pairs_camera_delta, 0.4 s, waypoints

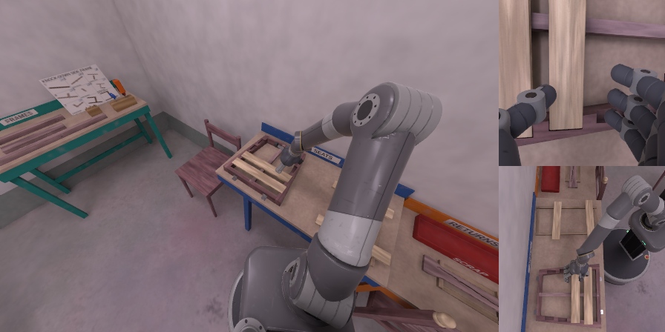R 192 -6 956, -13 36 92, 62 -70 36, 60, tips 0 -42 175, 30 41 178, 0 41 178, -30 41 178. Base. Camera 854, 0 -63 -77

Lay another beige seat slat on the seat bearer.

position x=+133 y=+40 z=-47 rotation rx=+22.4 ry=+3.2 rz=-0.3 grip=+1 thumb thumb_x=+0 thumb_y=-1 thumb_z=+0 index index_x=+0 index_y=+0 index_z=+0 middle middle_x=+0 middle_y=+0 middle_z=+0 ring ring_x=+0 ring_y=+0 ring_z=+0 | base forward=+0 left=+0 turn_left=+0.0
